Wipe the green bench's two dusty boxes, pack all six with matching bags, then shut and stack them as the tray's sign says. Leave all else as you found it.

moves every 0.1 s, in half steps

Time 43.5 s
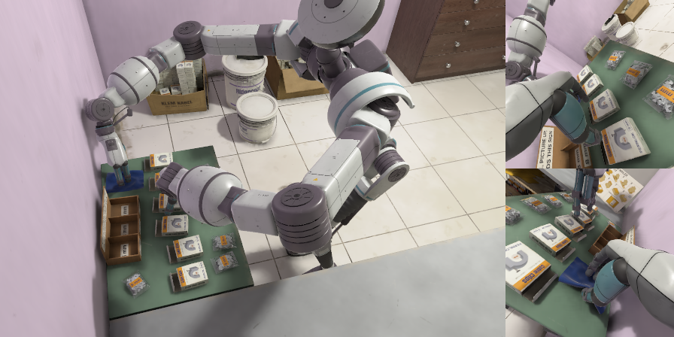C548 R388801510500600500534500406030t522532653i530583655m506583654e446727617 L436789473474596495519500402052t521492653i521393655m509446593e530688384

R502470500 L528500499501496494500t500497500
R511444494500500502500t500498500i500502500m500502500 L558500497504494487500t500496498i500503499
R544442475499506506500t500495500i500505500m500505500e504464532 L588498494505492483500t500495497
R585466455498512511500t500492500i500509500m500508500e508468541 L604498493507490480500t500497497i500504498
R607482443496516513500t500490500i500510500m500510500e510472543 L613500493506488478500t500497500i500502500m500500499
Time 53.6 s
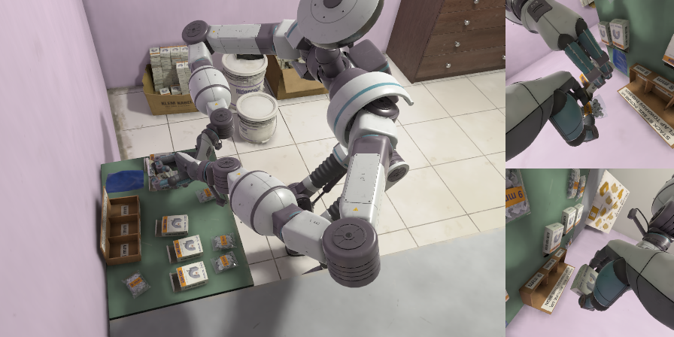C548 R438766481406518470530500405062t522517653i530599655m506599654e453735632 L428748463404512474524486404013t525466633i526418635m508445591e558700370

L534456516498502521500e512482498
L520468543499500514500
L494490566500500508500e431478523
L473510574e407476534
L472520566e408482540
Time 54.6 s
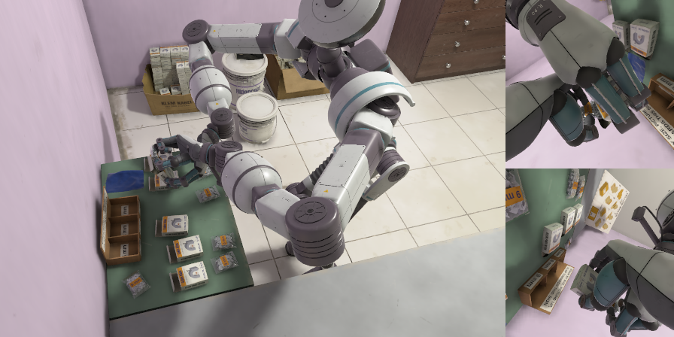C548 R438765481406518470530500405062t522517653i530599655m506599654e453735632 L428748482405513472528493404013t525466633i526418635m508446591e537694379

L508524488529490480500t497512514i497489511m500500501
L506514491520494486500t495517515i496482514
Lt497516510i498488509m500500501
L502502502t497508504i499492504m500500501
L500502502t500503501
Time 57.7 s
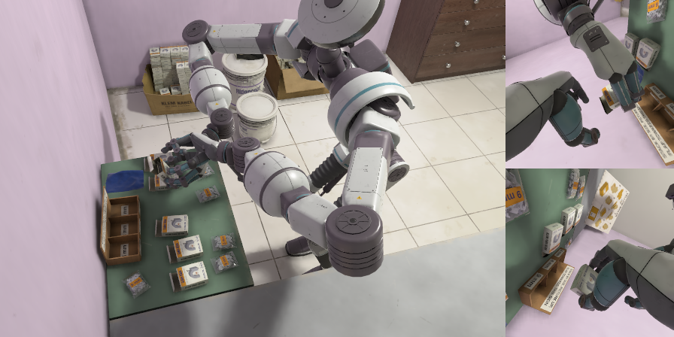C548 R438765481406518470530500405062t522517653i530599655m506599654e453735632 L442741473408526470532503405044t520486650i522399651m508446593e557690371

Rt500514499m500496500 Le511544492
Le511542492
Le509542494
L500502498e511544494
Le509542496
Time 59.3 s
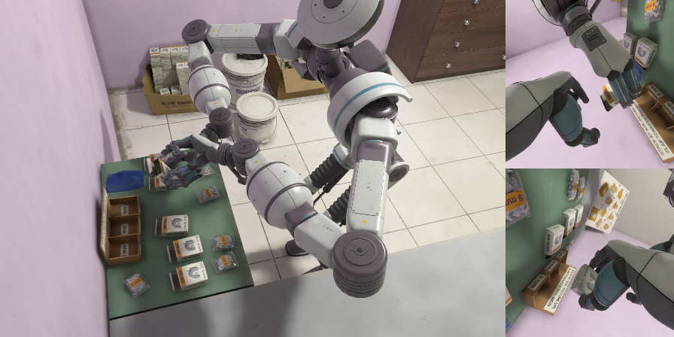C548 R437767481408524470530499405062t521517653i530599655m506600655e453734632 L443741469408526470532503405044t520486650i522398651m508446593e563710368

R489532498513506451500 L518498411e596452480
R489540496515506440500 L519502417502500498500e587456486
R483542497516506436500 L519510439507500482500e562456494
R482544499516506436500 L520520464512498465500e536458497
R482540499516506442500e487456486 L522526478516496456500e521450502
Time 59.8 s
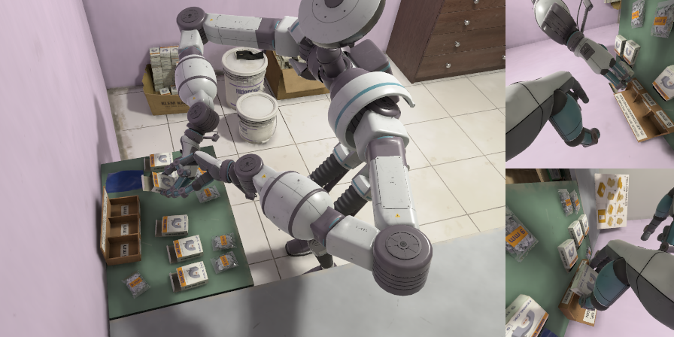C548 R435779481430569481525498403062t521517653i530599655m506600655e449719628 L448745453413541471533504406044t520486650i522398651m508446593e582699365

R484534501513506449500e485446476 L524530477515496452500e511444502
R487530498512506455500e485440474 L524528475516498454500
R487528498510504457500e485432466 L526530475518498454500
R487532498510504457500e487440466 L527532472518496454500
R486532499511504459500e489450463 L527534472516496454500
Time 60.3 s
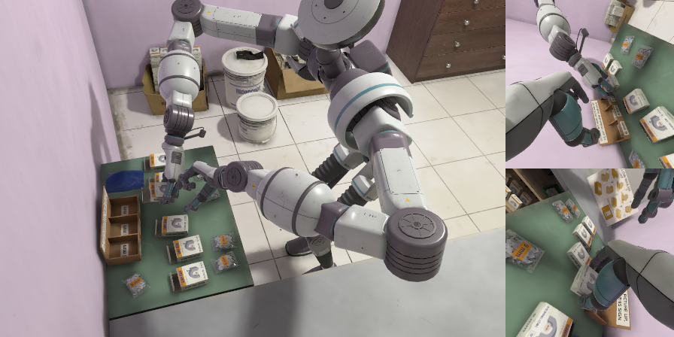C548 R432788481461592491521499402062t521517653i530599655m506600655e445706621 L456754447436574478537504407044t520486650i522398651m508446593e585686367

R489536498508504468500e492480467 L529540468516496454500
R492538500506504477500e494500477 L530544464516496454500e498498500
R498548500505502483500e495518483 L536552463516498454500e501526496
R498548498502502489500e496524489 L550568452519498450500
R500546498t501510499i499494499m500496499e498526488 L560580440522496445500
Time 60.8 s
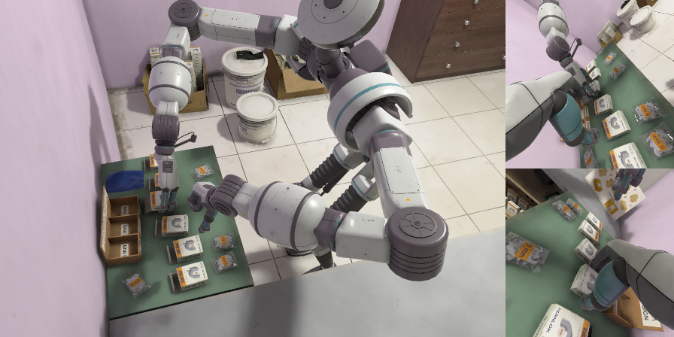C548 R431798481476597495519500402062t521517653i530599655m506600655e444705615 L465766439467593487539502408044t520486650i522398651m508446593e586685367

R500534502500500500500t500503500i500498500m500499500 L569592434521496447500
Rt500499500i500501500m500501500 L569592436514498457500
L565584445511498470500
Ri500501500m500501500 L553566457507498480500
Rt500499500i500501500m500501500 L530538476
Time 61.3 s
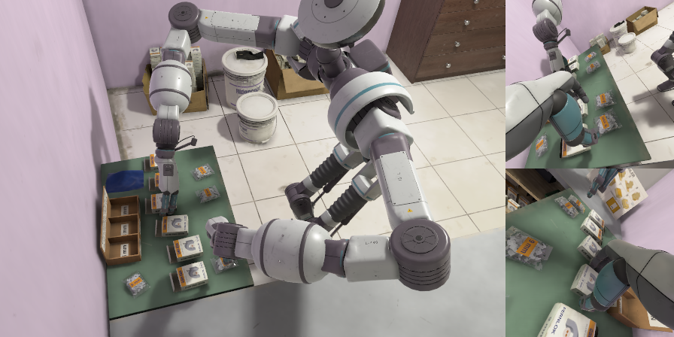C548 R431802481476597495519500402066t521515653i530601655m505602655e444708614 L484788424499600500542501409044t520486650i522398651m508446593e591694365

Rt500497500i500503500m500503500 L510514490499500496500
Rt500493500i500506500m500507500
Rm500506500
Rt500496500m500503500
Rt500499500
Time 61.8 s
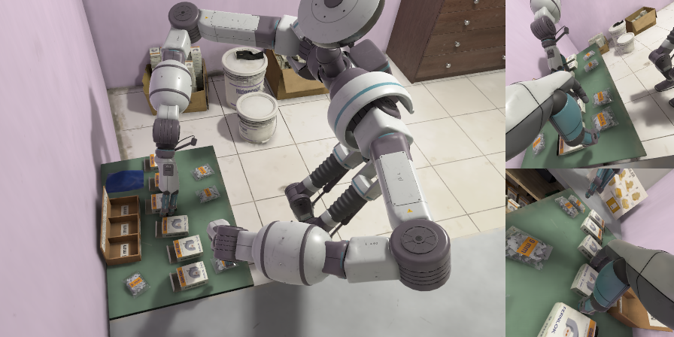C548 R431802481476597495519500402079t521508654i530607655m505608655e444708615 L484789423500600500542500409044t520486650i522398651m508446593e591694365

hold
L498502502
hold
hold
hold
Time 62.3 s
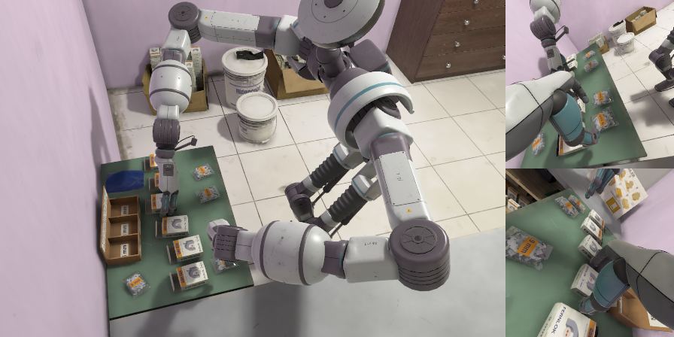C548 R431802481476597495519500402079t521508654i530607655m505608655e444708614 L484789424500600500542500409044t520486650i522398651m508446593e591694365

R500470500 L500536502
R499444506t500501500m500499500 L500570502500502500500
R496436535e512460543 L500584502
R496454568t501506500i500497500m500498499e521468569 L498566500t502499498i500501497
R495466593t500501500i500499500m500499500e531478590 L500538500t503497497i500501500
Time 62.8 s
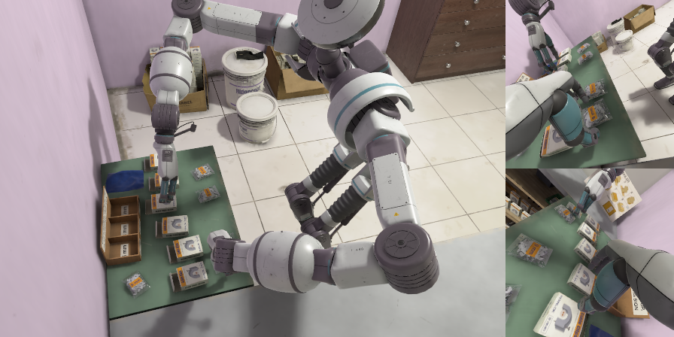C548 R431791490476597495519500402074t521511654i530606655m505606654e446701622 L484804424500600500541500409043t521486649i522399649m508446593e585696365

R498478600t500503500i500498500m500498500e536488593 L500514502t502494498i500504500m500500498
R499484592t500498500i500501500m500501500e536490585 Lt500498497i500501498m500501500
R500492573m500501500 L502504500t501497492i501503492m500500501
R495492540 L500504498t501498492i501502492m500500501
L500510498t502497492i502503492
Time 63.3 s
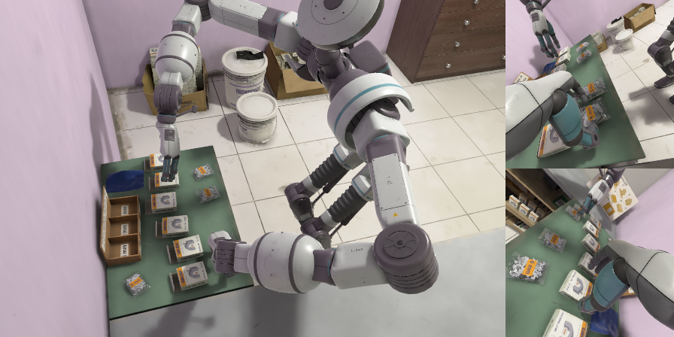C548 R430788508476597495519499402076t521510654i530607655m505607655e454700641 L484805424500600500541500409034t523480640i523404642m508446593e585698365

L498510498t502496492i502504492
L500510498t500498500i500502500
L500512500t500496500i500504500m500500497
R500500502 L500512502t500499498i500503498m500500499
L500512500t500501500i500499500
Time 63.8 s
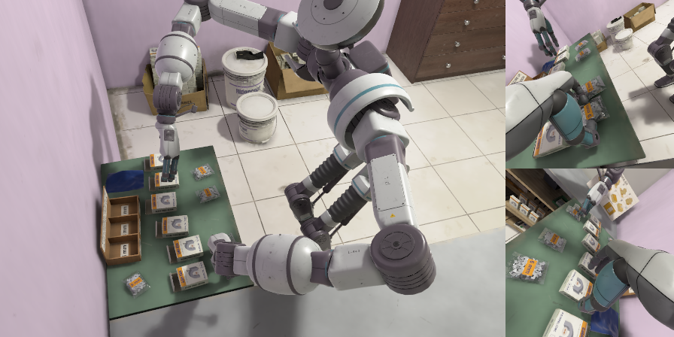C548 R430788508476597495519500402076t521510654i530607655m505607655e454700641 L484808424500600500541500409027t524475635i524409637m508446592e583698365

L500512500t500498499i500501499m500500499
L500510500t501494499i501505499m500500496
Lt501492498i501507498
Lm500500496
Lt500494497i501506497m500500496
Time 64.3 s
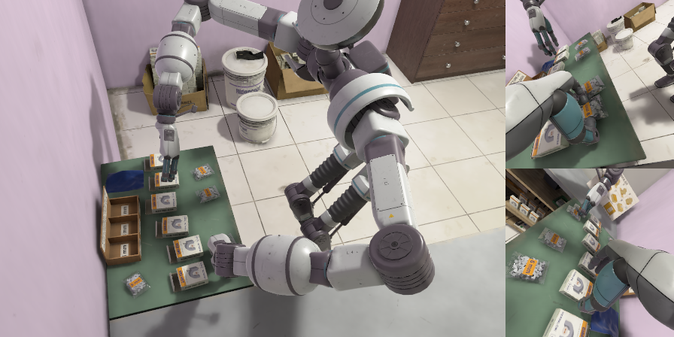C548 R430788508476597495519500402076t521510654i530607655m505607655e454700641 L484809424500600500541500409020t524469634i525413636m508446587e583699365

Lt500494497i501507497m500500496
L502504498m500500496
Lt500498500i500503500m500500496
Lm500500496
Lt500500501i500501501m500499498
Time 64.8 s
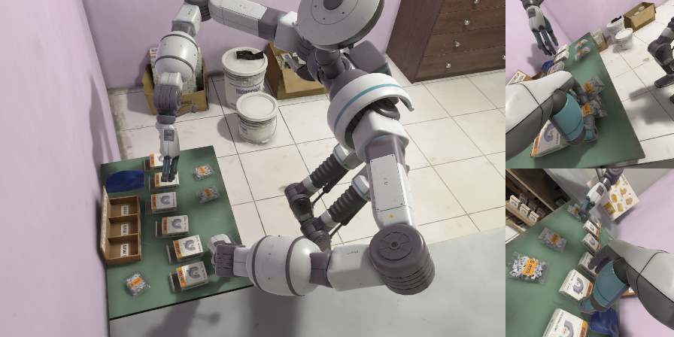C548 R430788508476597495519500402076t521510654i530607655m505607655e454700641 L484810424500600500541500409014t524465633i526417634m508445580e583699365

Lm500499501
Lm500500503
Lm500501504
R500510500t500499500 L500492500m500501504
R500540500 L500462500m500500504
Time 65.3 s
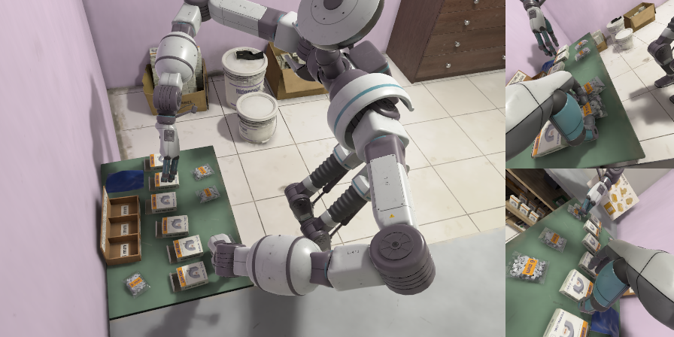C548 R430789508476597496519500402076t521510654i530607655m505607655e454700641 L484808424500600500541500409014t524466633i526417635m508446585e583699365

R500566500 L496428501498500502500i500501500m500500504
R500572500e494532489 L489402504496502509500m500500503
R500556500t500501500i500499500m500497500e496524489 L479396510493504518500m500500503e541480502
R502530500t500505500i500496500m500494500e497510493 L470410514489504529500
R502514502t500508500i500492500m500491500 L466432515486504533500
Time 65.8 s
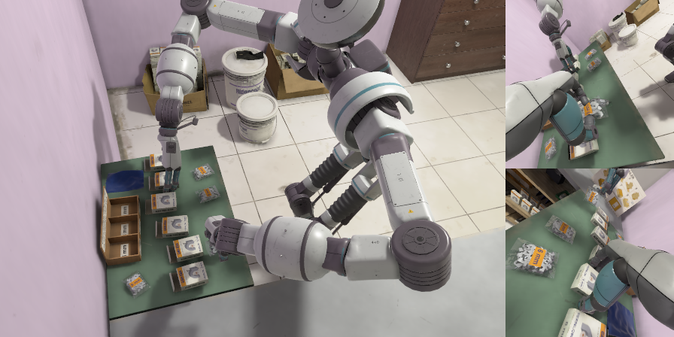C548 R430803507476597495519500402071t521512654i530605655m505603655e452707639 L479786426485599494539500408014t524466633i526417635m508446590e592695365

Rt500511500i500490500m500490500 L460440516484506536500m500500501
Rt500509500i500490500m500495500 L458440516485506537500
Rt500502499i500501499m500499499 L460444516485506537500
Rt500507499i500499499m501499499 L462444515485506537500m500500501
Rt501512499i500496500m501497499 L462444515485506537500
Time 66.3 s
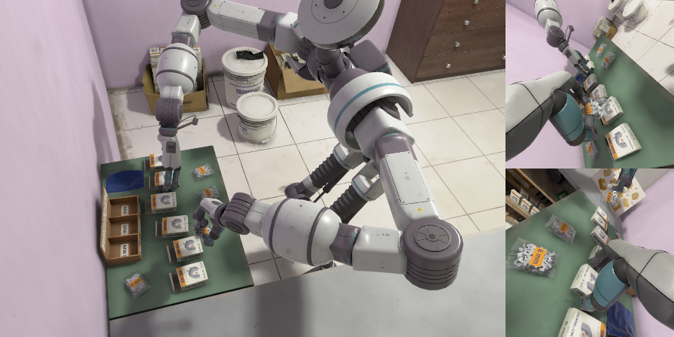C548 R430802508476597495519500402064t522516653i530600654m506600654e453707639 L467771429454587482534499406014t524466633i526417635m508446591e596693366

R500488498i500495500m500496499 L460444516485506537500
R502456498500500502500t500513499i500492499m500492499 L460446516485506537500
R502428491498500509500i500491499e506464509 L458446516485506537500
R510430480494498522500e506472509 L460446514485506537500
R516448468492496532500t500513499 L460446514485506537500
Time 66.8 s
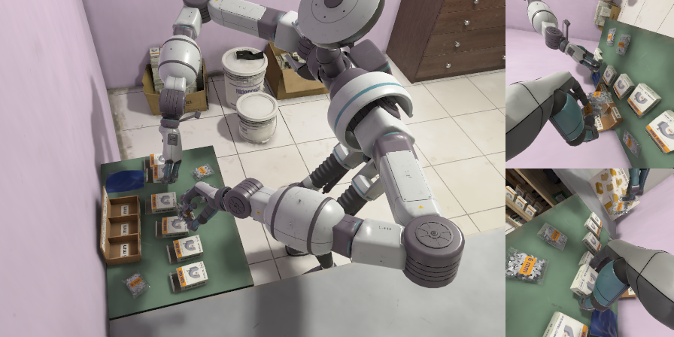C548 R431790505467594493519499402062t522516653i530599654m506599655e453702640 L456756432429565474530496405014t524466633i526417635m508446591e595691366

R519464462491496538500 L459448512485506537500
R515468461489496541500 L458448514485506537500
R515470461490496543500 L456448514485506537500
R515470463490496543500 L458454524486504535500
R517470462490494543500 L458468545489504529500
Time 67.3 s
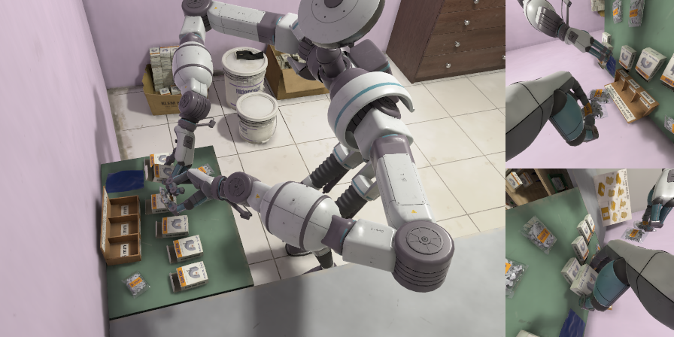C548 R434781495437576484523499403062t522516653i530599654m506599655e453711639 L444743437412537471528493404014t524466633i526417635m508446591e591695365

R515472461487494541500 L461486564492502520500
R513472461487494541500e496552478 L467502573496502511500
R513474463490496543500e493550475 L478508565
R515472463490496543500e494550471 L489506539e460500505
R517472460490496543500e495554472
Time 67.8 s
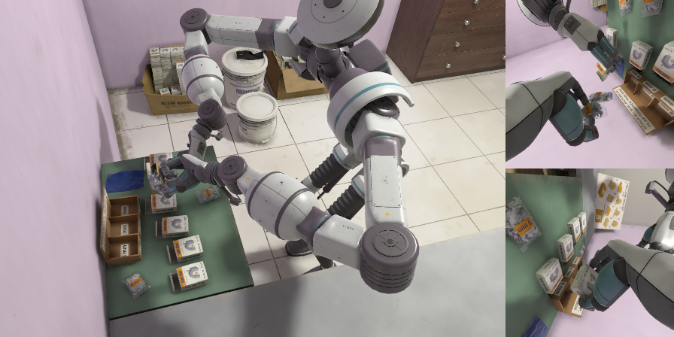C548 R437772485416548475527498404062t522516653i530599654m506599655e452723634 L437743451409531471527492404014t524466633i526417635m508446591e576699366

R515472461490496543500e496552468
R515476463489494541500e498550468
R512480467491496536500e499544472
R507486474493496530500
R503490485
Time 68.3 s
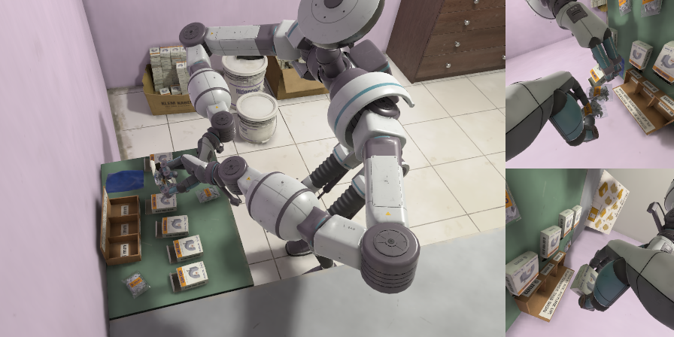C548 R439766476407519470531500405062t522516653i530599654m506599655e451734626 L438743451409531472527492404014t524466633i526417635m508446591e576698366

hold
R500500500500500502500
hold
hold
L495526515493502507500e478512504
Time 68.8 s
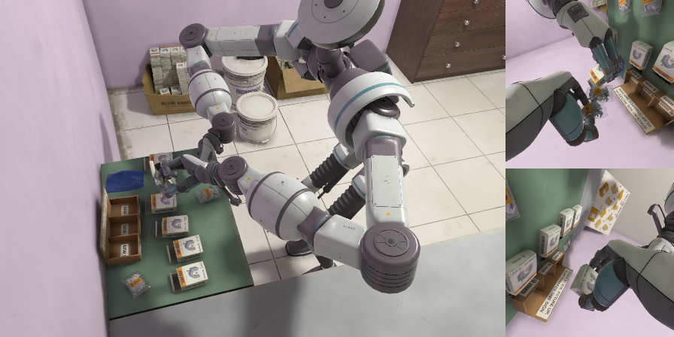C548 R439765476406518470531500405062t522516653i530599654m506599655e451735626 L438743451409530472527492404014t524466633i526417635m508446591e576698366

L487550531484506513500e456518506
L470548536485508517500e439516511
L455520529489506518500e437506514
L463496517492504520500e457504510
L487486507493502520500e488510502
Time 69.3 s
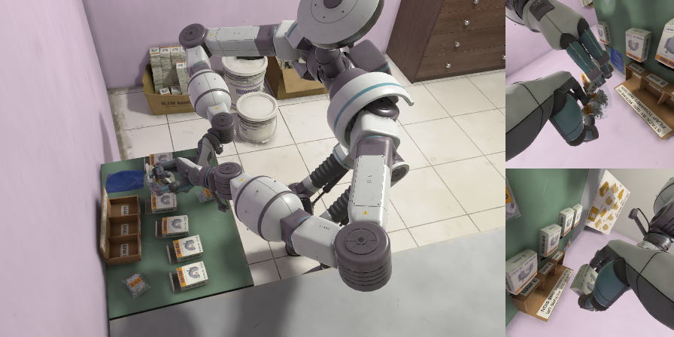C548 R439766476406518470531500405062t522516653i530599654m506598655e451735626 L430749458404513473525486404013t524466633i526418635m508446591e564701368

L517470505495502519500e514504497
L534456516499502518500e518488497
L520470543499502514500e477470506
L494488566e431472521
L473510574499500504500e408484528
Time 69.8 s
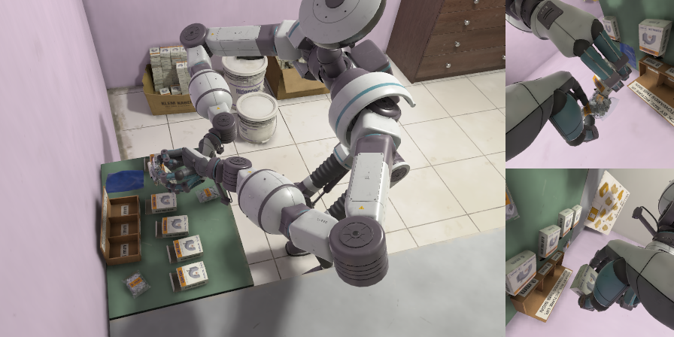C548 R439765476406518470531500405062t522516653i530599654m506598655e451735626 L433742467403501475525487404013t524466633i526418635m508446591e560697370

L470520567500500500500e412498531
L479524551501500496500
L490518534506498489500
R504498499 L499520516515494483500
L503522504523490479500
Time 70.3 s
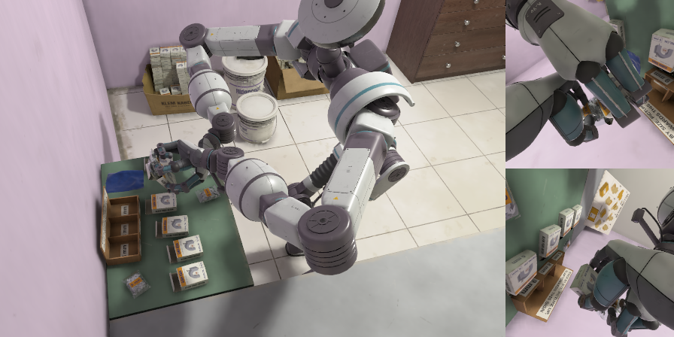C548 R439765476406518470531500405062t523516653i530599654m506598655e451735626 L429748476405511472527491404013t524466633i526418635m508446591e544696375

Rt498514499i500493500 L506524491528488478500t499503506i499496506
L508522486529490480500t498512513i498491510m500500501e508498499
L506516491520494486500t497517514i497485513m500500502e507488497
L504508497t498517511i497483511e500484500
Lt496510505i497485507e496488503
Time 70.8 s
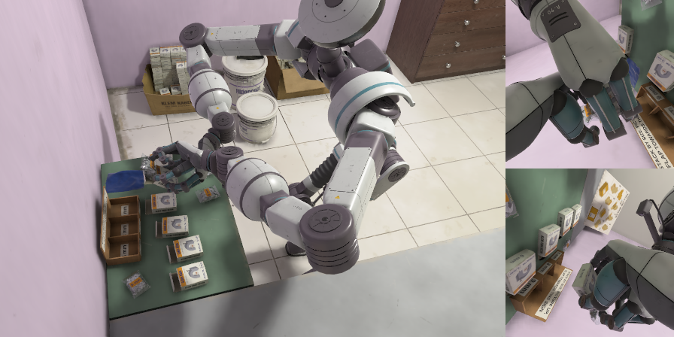C548 R439765476406518470531500405062t521516654i530599655m506598655e451735626 L430752474408527470532503405041t521484649i522399651m508446593e545695375

L502506500t497503501i498490503
L500496500t499499499
L504498499i499498500
L507496503t501499500
L507494503t500500501i500501500
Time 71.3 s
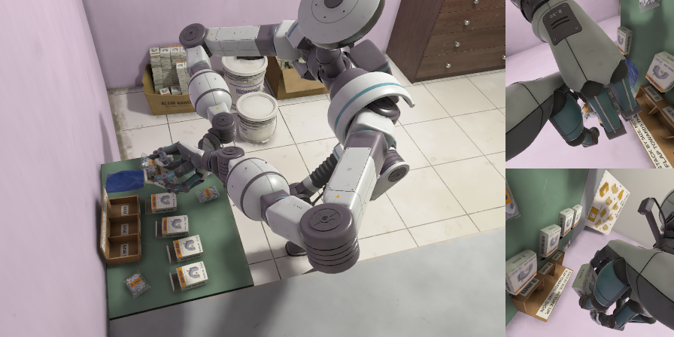C548 R439765476406518470531500405062t520516654i530599655m506598655e451735626 L431752475409527470532503405044t519484649i521394652m508446593e545694375

L509494504t500501501
L509492504i500501499
L513492506t500501500i500500499
L515488505
L527478503
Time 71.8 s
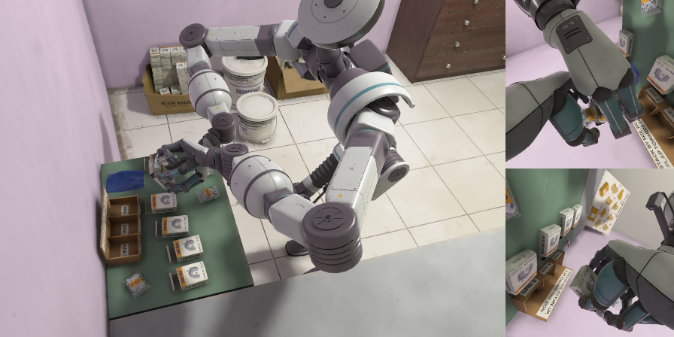C548 R439765476406518470531500405062t521515654i530599655m506597654e451735626 L434750475408527470532503405042t519485650i522399652m508446593e546693375

L536464497
Rt502515498m500496499 L543456470
L543460445i499497499
L528472452
Rm500492499
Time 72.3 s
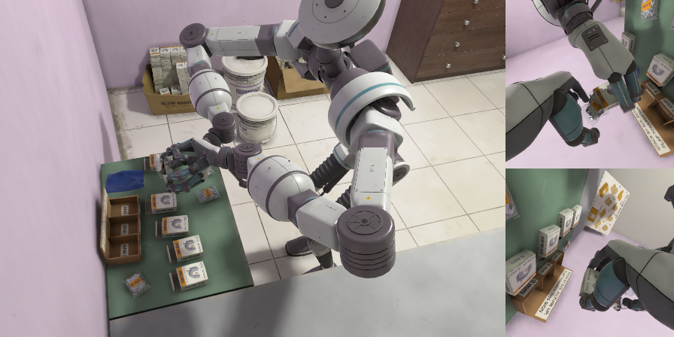C548 R440765476406517470531500405062t519517653i530598655m506601655e451735626 L444742468408527470532503405044t519485650i522395651m508446593e562689370

Li498500500
Li498501500
Rt504513499i499494499
Li498503500
hold
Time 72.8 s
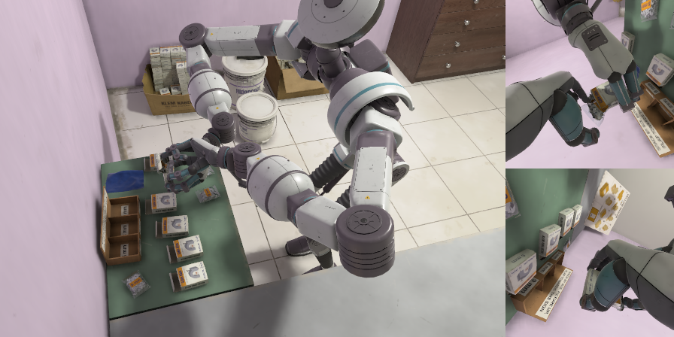C548 R439765476406517470531501405062t519516653i530598655m505600655e451735626 L443742468409527470532502405044t519485650i521397651m508446593e562688370

hold
Rt507514499 Lt500501500
Rt504514499i500493499 Li499501500
Rt500510499i500493499m500493499 L502502500i499501500
Rt498494501i501501501m500501501
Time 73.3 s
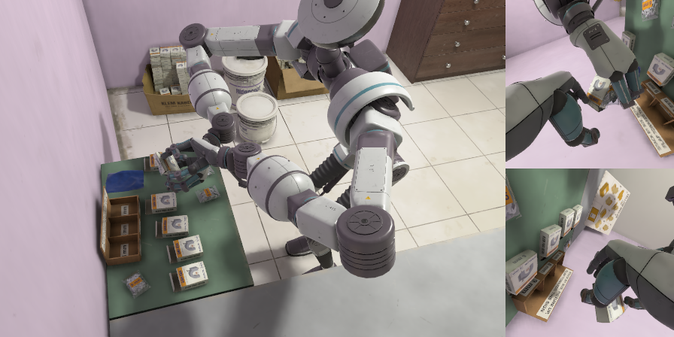C548 R439766476406518470531500405039t524530652i529589653m506590654e451735626 L443742468409526469532503405042t519486650i521401651m508446593e562689370

Rt498492501m500503501
Rt498491501i500504501 Li499498500
Rt499496500
Rt500499500 Li500498500
Rt500501500 Li500499500
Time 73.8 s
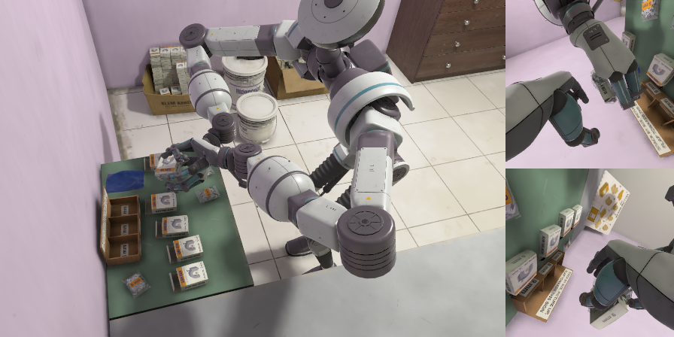C548 R439765476406518470531500405051t522522653i530593655m506594655e451735626 L443742468408527470532503405044t519486650i521398651m508446593e562689370

hold
Rm500499500
hold
hold
hold
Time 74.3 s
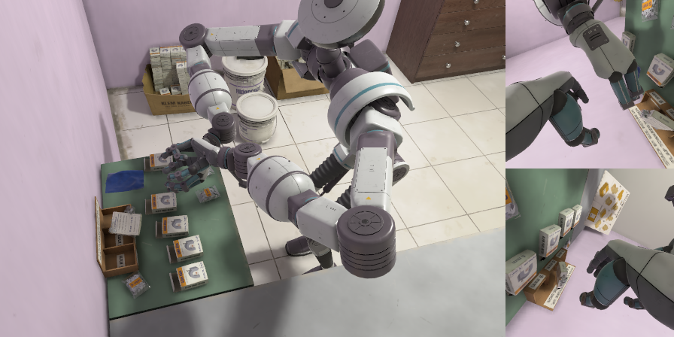C548 R439765476406518470531500405050t522523653i530593655m506593655e451735626 L443742468408527470532503405044t519486650i521398651m508446593e562689370

hold
hold
hold
hold
hold
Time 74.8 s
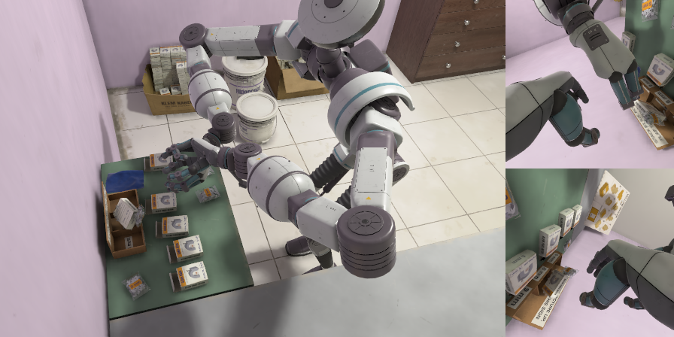C548 R439765476406518470531500405050t522523653i530593655m506593655e451735626 L443742468408527470532503405044t519486650i521398651m508446593e562689370

hold
hold
L506472497503496495500
L501450494506488489500
L479458488509482484500
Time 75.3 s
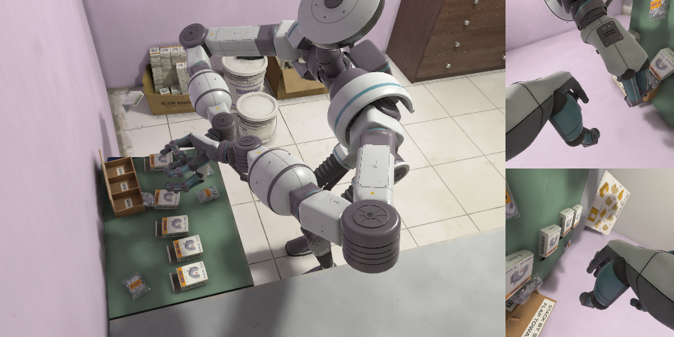C548 R439765476406518470531500405050t522523653i530593655m506593655e451735626 L443736466411532466537504407044t519486650i521398651m508446593e563684370

L476486490508488488500
hold
hold
hold
hold
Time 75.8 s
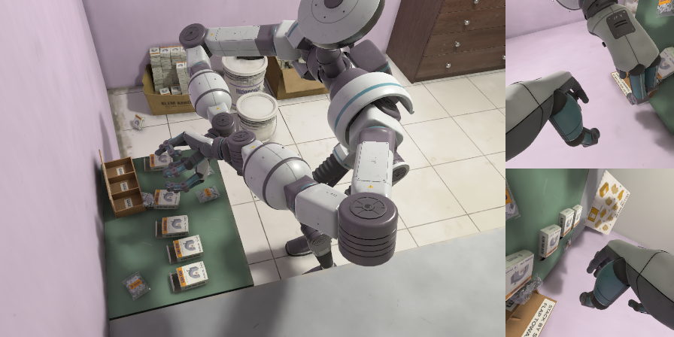C548 R439765476406518470531500405050t522523653i530593655m506593655e451735626 L441735465414536464541505409044t519486650i521398651m508446593e561680372

hold
L498500500
hold
hold
hold
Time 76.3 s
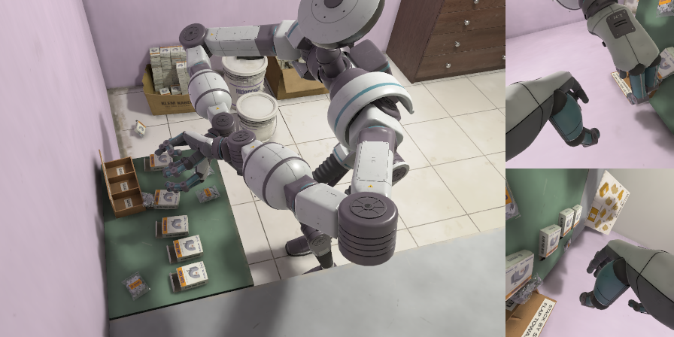C548 R439765476406518470531500405050t522523653i530593655m506593655e451735626 L441735465414536464541505409044t519486650i521398651m508446593e561680372

hold
hold
hold
hold
hold
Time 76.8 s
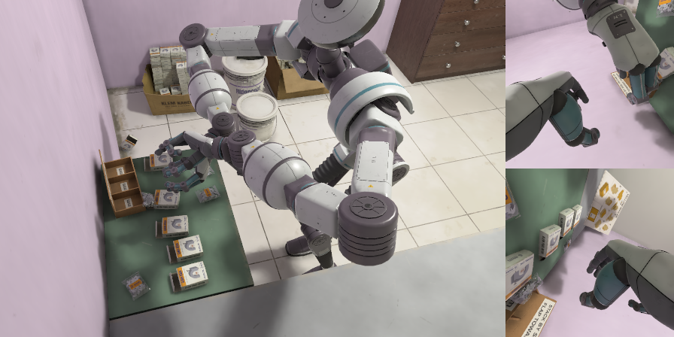C548 R439765476406518470531500405050t522523653i530593655m506593655e451735626 L441735465414536464541505409044t519486650i521398651m508446593e561680372

hold
hold
hold
hold
hold
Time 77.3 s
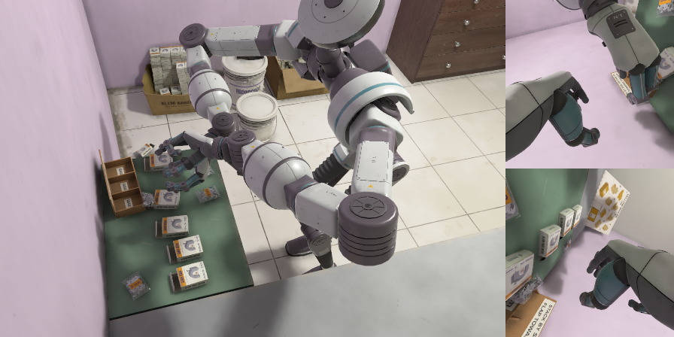C548 R439765476406518470531500405050t522523653i530593655m506593655e451735626 L441735465414536464541505409044t519486650i521398651m508446593e561680372

hold
hold
hold
hold
hold
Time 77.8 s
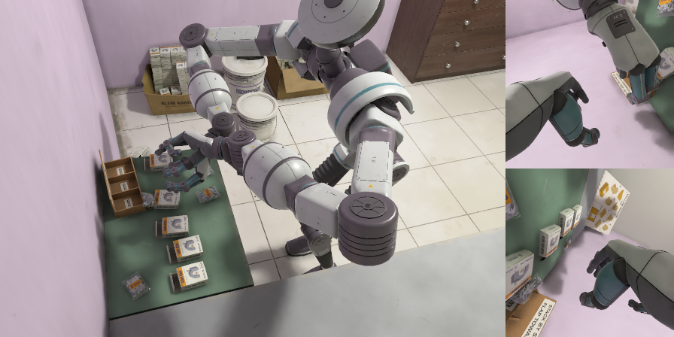C548 R439765476406518470531500405050t522523653i530593655m506593655e451735626 L441735465414536464541505409044t519486650i521398651m508446593e561680372

hold
hold
hold
hold
hold
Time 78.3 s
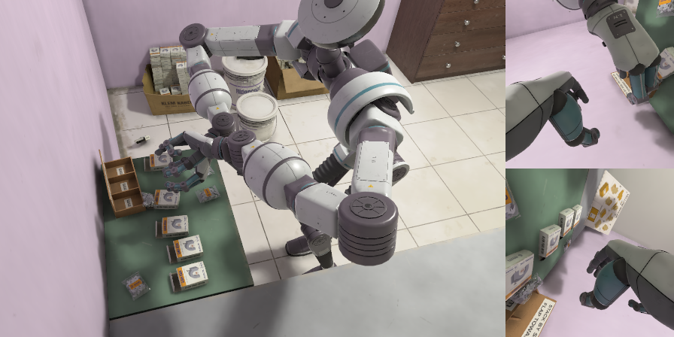C548 R439765476406518470531500405050t522523653i530593655m506593655e451735626 L441735465414536464541505409044t519486650i521398651m508446593e561680372

hold
hold
hold
hold
hold
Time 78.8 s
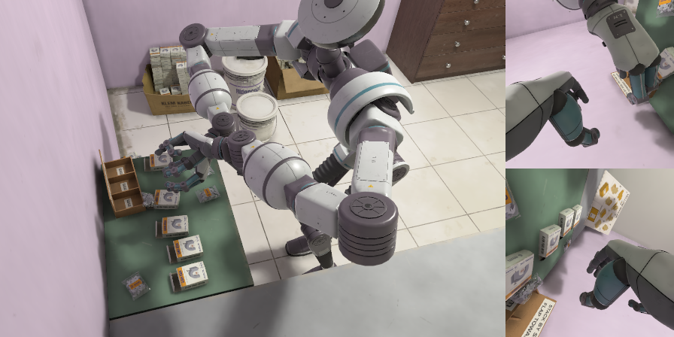C548 R439765476406518470531500405050t522523653i530593655m506593655e451735626 L441735465414536464541505409044t519486650i521398651m508446593e561680372

hold
hold
hold
hold
hold
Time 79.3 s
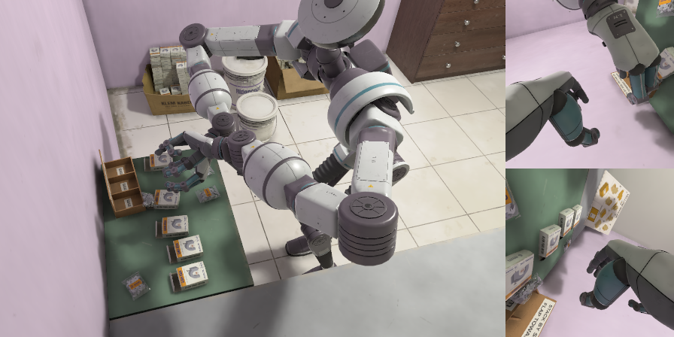C548 R439765476406518470531500405050t522523653i530593655m506593655e451735626 L441735465414536464541505409044t519486650i521398651m508446593e561680372

hold
hold
hold
hold
hold
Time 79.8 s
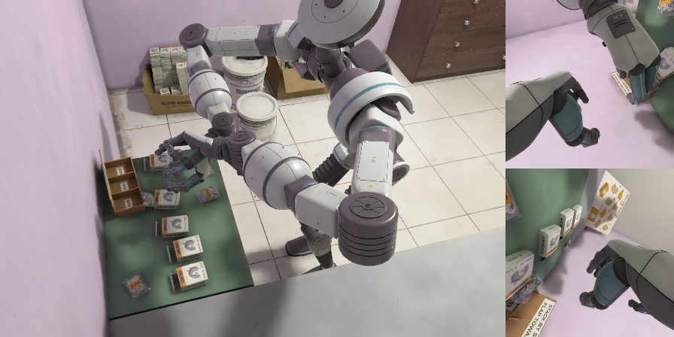C548 R439765476406518470531500405050t522523653i530593655m506593655e451735626 L441735465414536464541505409044t519486650i521398651m508446593e561680372

hold
hold
hold
hold
hold
